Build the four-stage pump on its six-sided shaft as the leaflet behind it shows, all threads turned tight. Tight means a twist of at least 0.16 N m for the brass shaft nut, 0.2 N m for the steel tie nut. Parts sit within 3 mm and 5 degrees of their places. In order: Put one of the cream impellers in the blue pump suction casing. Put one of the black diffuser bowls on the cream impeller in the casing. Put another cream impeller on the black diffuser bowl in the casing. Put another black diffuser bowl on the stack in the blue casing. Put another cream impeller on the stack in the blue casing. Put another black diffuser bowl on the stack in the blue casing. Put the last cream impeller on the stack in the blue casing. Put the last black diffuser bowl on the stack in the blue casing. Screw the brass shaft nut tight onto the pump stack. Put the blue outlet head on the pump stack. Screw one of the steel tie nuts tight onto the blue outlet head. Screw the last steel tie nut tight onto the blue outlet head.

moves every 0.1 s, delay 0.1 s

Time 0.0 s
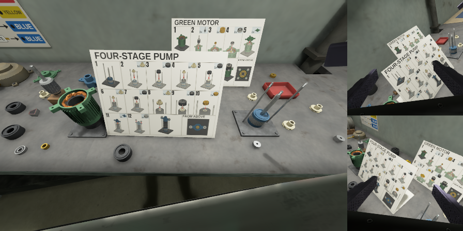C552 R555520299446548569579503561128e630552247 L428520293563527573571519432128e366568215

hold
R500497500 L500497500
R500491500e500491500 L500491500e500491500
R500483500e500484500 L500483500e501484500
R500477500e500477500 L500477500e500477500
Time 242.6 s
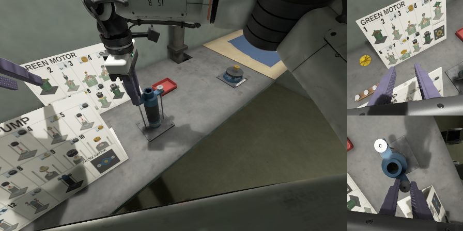C552 R463581332500600500501500400025e535513309 L402552318483582555596500529043e361529238

hold
R500500500
R500500500500487500500
R500500500500465500500
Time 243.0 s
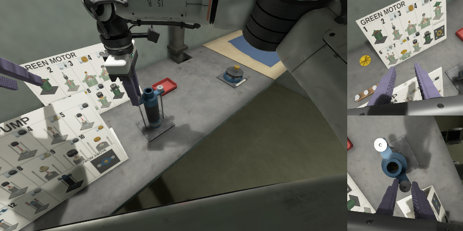C552 R463582331500600500504500400030e535513309 L402552318483582555596500529043e361529238

R500500500500451500500
R500500500500446500500
R500500500500445500500
R500500500500446500500
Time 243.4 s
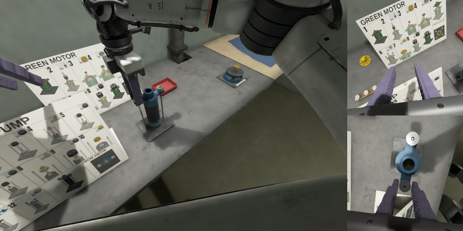C552 R463582331501600500570499429030e535516309 L402552318483582555596500529043e361529238

R500500500500446500500
R500500501500445500500
R500500500500445500500
R500500500500446501500
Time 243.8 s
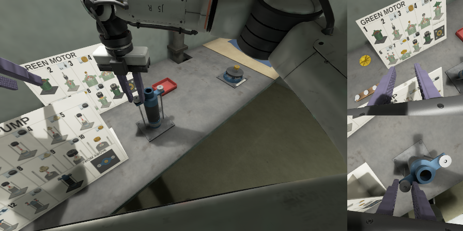C552 R463582331501600500600499503030e535518310 L402552318483582555596500529043e361529238

R500500500500446501500
R500500500501446500500
R500500500501446500500
R500500500500445500500
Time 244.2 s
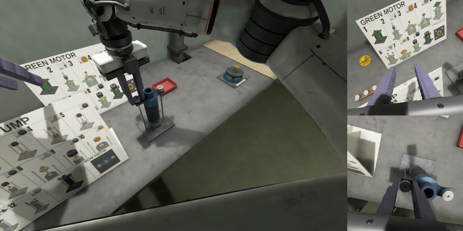C552 R463582331500600501573499568030e535520310 L402552318483582555596500529043e361529238

R500500500500445500500
R500500500500446500500
R500500500500446500500
R500500500500446500500
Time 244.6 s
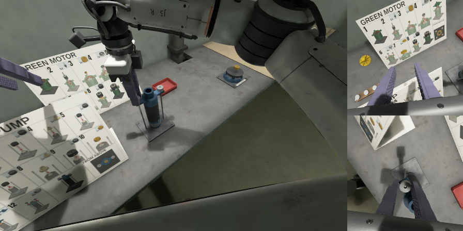C552 R463582331500600501489499599030e535521311 L402552318483582555596500529043e361529238

R500500500500446500500
R500500500500445500500
R500500500500445500500
R500500500500446500500
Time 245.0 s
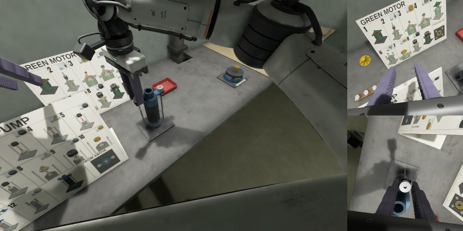C552 R463582331499600500419499559030e536523311 L402552318483582555596500529043e361529238

R500500500500446500500
R500500500500445500500
R500500500501445500500
R500500500501446500500
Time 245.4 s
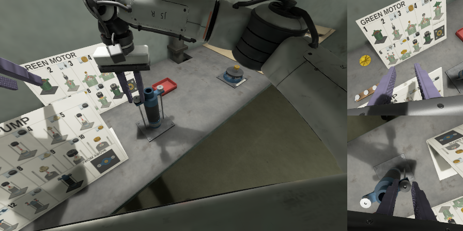C552 R463582331499600499402499480030e535524311 L402552318483582555596500529043e361529238

R500500500500446500500
R500500500500446500500
R500500500500458500500
R500500500500480500500
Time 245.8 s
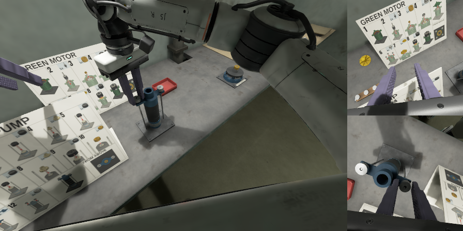C552 R463582331500600499446499416030e535525311 L402552318483582555596500529043e361529238

hold
hold
R500500500501500500470
hold
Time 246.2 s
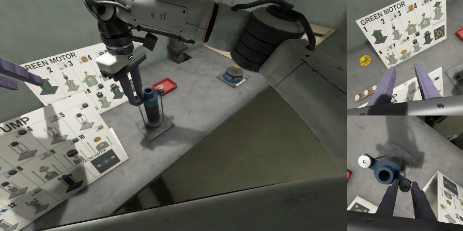C552 R463582331500600499455499411030e535525311 L402552318483582555596500529043e361529238

hold
hold
hold
hold
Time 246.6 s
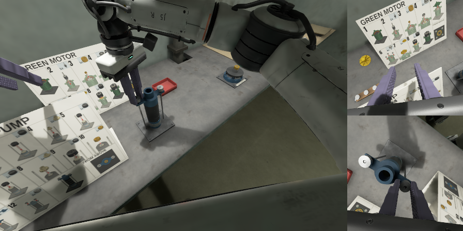C552 R463582331500600500455500411024e535525311 L402552318483582555596500529043e361529238

R500500500499512500500
R500500500499534500500
R500500500500550500500
R500500500500555500500
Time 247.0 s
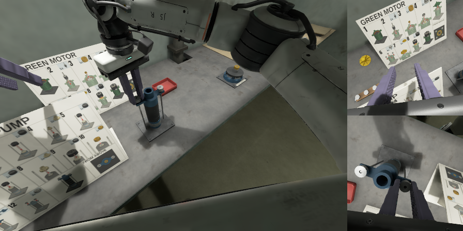C552 R463582331500600500428500431024e535525311 L402552318483582555596500529043e361529238

R500500500500555500500
R500500500500555500500
R500500500499555500500
R500500500499554500500
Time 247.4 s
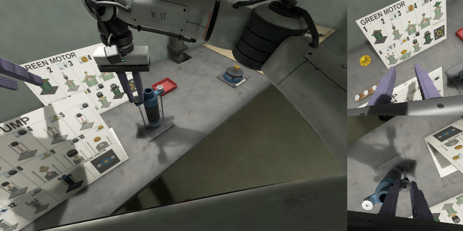C552 R463582331500600500400500497024e535524311 L402552318483582555596500529043e361529238

R500500500500554500500
R500500500500555500500
R500500500500555500500
R500500500500555500500
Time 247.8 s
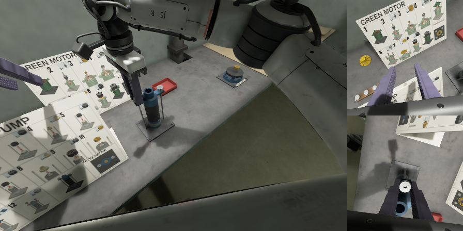C552 R463582331500600500438500579024e535523311 L402552318483582555596500529043e361529238

R500500500500555500500
R500500500500555500500
R500500500500555500500
R500500500500555500500
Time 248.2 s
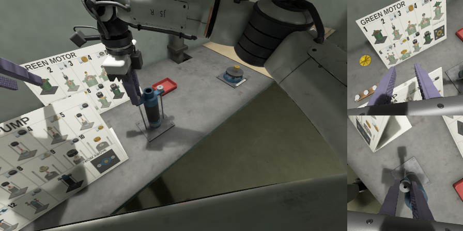C552 R463582331500600501517499599024e535522311 L402552318483582555596500529043e361529238

R500500500500555500500
R500500500500554500500e500492498
R500500500500554500500
R500500500500555500500
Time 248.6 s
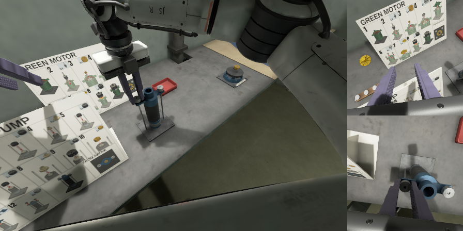C552 R463582332500600501584499554024e535519310 L402552318483582555596500529043e361529238

R500500500500555500500
R500500499500555500500
R500500499500555500500
R500500499500555500500
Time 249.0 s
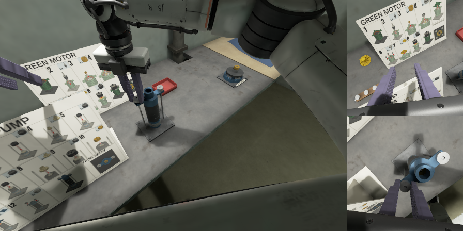C552 R463582331501600501597499474024e535517310 L402552318483582555596500529043e361529238

R500500499500555500500
R500500499500555501500
R500500499500554501500
R500500500499554500500
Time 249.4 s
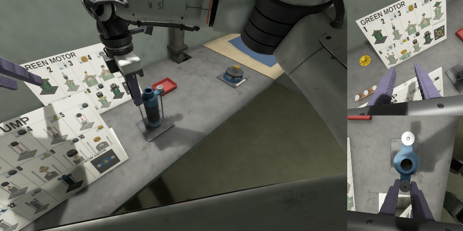C552 R463582331500600500546500411024e535515309 L402552318483582555596500529043e361529238

R500500500499542500500
R500500500500521500500
hold
hold
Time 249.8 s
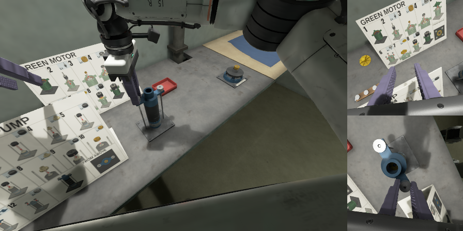C552 R463582331500600500498500400024e535514309 L402552318483582555596500529043e361529238

R500500500500500500510
R500500500500500500506
hold
hold
R500500500500496500500
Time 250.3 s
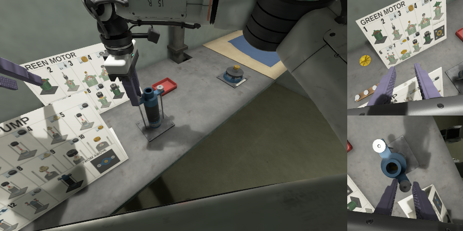C552 R463582331500600500498500400031e535514309 L402552318483582555596500529043e361529238

R500500500500477500500
R500500500500456500500
R500500500500447500500
R500500500500445500500
